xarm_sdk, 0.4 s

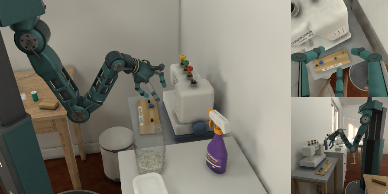R 405 -282 217, 32 -28 -91, -92 15 -36, 77, tips 0 -53 153, 38 22 153, -38 22 153. Base. Camera -475 -979 909, 64 55 -53, 62 -78 -5
arm.set_servo_cartesian([404.8, -282.1, 216.7, -158.1, -12.2, -103.9])
arm.set_gripper_position(442)
arm.move_thumb(0.0, -53.0, 152.6)
arm.move_index(37.5, 21.7, 152.6)
arm.move_middle(-38.0, 22.0, 152.7)
base.move(0.0, 0.0, 0.0)

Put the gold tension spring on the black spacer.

arm.set_servo_cartesian([399.0, -262.5, 121.0, -164.2, -6.9, -106.9])
arm.set_gripper_position(247)
arm.move_thumb(0.0, -35.6, 152.7)
arm.move_index(21.5, 12.7, 152.7)
arm.move_middle(-21.5, 12.5, 152.8)
base.move(-0.2, 0.0, 0.0)
